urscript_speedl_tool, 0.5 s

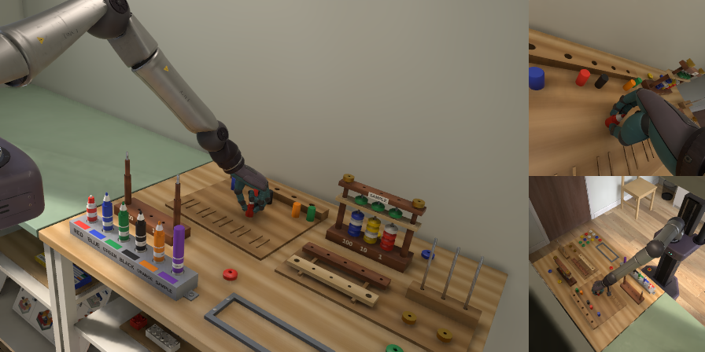R 24 579 1045, 0 100 0, 97 0 25, 11, tips 15 36 123, 24 63 125, 5 62 124, -9 41 63, -21 40 56. Base. Camera 616, 5 42 91, 99 -11 0

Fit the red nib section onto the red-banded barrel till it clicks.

speedl(in_tool([-0.017, -0.156, -0.112, -0.01, 0.01, 0.00]), a=5)
rq_move(255)
set_thumb([-0.002, -0.019, 0.011])
set_index([0.001, 0.007, 0.005])
set_middle([0.000, 0.007, 0.004])
set_ring([0.000, 0.001, -0.008])
set_little([-0.001, 0.001, -0.005])
set_base([0.000, 0.000, 0.000])
